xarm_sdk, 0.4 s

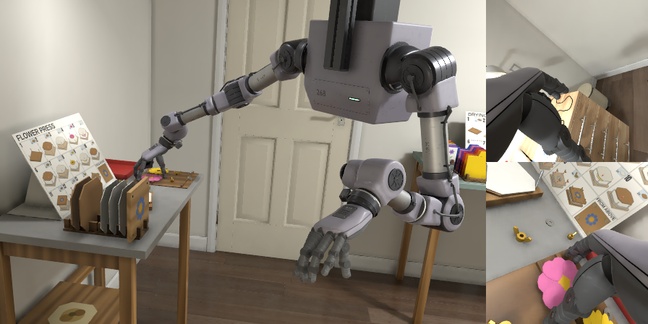R 275 -781 19, 0 -2 -100, 98 -22 1, 96, tips 14 -8 124, 26 102 125, 5 102 125, -11 40 66, -27 38 59. L 419 324 180, 23 18 -96, -97 9 -22, 96, tips 15 12 123, 26 -105 124, 5 -106 125, -16 -106 122, -40 -102 103. Base. Camera 1008 841 606, -57 -77 -28, -81 58 6
right.set_servo_cartesian([275.4, -780.6, 19.2, 179.6, 1.0, 77.3])
right.set_gripper_position(846)
right.move_thumb(14.5, -8.3, 124.0)
right.move_index(25.6, 102.4, 125.5)
right.move_middle(5.0, 101.9, 125.3)
right.move_ring(-11.3, 40.1, 66.0)
right.move_little(-27.1, 37.9, 59.0)
left.set_servo_cartesian([419.3, 324.5, 179.6, -166.9, 11.1, -92.6])
left.set_gripper_position(850)
left.move_thumb(15.0, 12.0, 123.1)
left.move_index(25.9, -105.4, 124.4)
left.move_middle(5.0, -106.2, 125.3)
left.move_ring(-16.1, -106.3, 121.7)
left.move_little(-39.7, -102.0, 103.2)
base.move(0.0, 0.0, 0.0)

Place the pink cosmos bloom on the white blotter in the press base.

right.set_servo_cartesian([275.2, -780.3, 18.7, 179.6, 1.0, 77.3])
right.set_gripper_position(756)
right.move_thumb(15.5, -2.3, 124.0)
right.move_index(25.6, 99.4, 125.5)
right.move_middle(5.0, 96.9, 125.3)
right.move_ring(-11.5, 39.8, 65.6)
right.move_little(-27.3, 38.1, 58.8)
left.set_servo_cartesian([419.2, 324.4, 179.7, -166.9, 11.1, -92.6])
base.move(0.1, 0.1, 0.0)
